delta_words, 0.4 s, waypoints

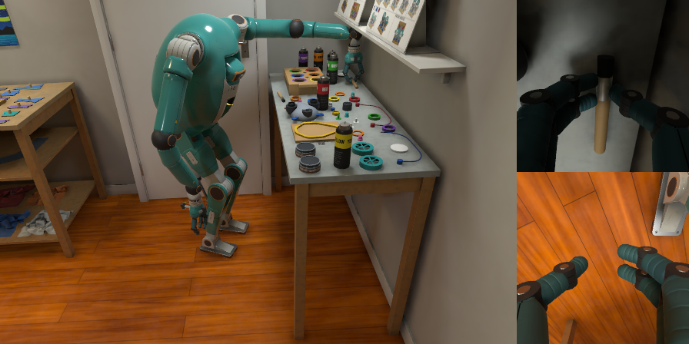R -324 1107 1362, -1 100 -1, 31 1 95, 30, tips 0 -24 145, 12 23 147, -12 23 147. L 467 591 1906, 5 100 6, 100 -5 3, 9, tips 0 14 144, 12 -12 146, -12 -12 146. Base. Camera 1435, -2 51 86, 100 4 0

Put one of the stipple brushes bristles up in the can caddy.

R right 0 close 1t500500500i500500500m500500500 L left 2 up 29 near 3 tipaway 20 tipright 16 close 9t500473485i500522489m500521490 B500500500
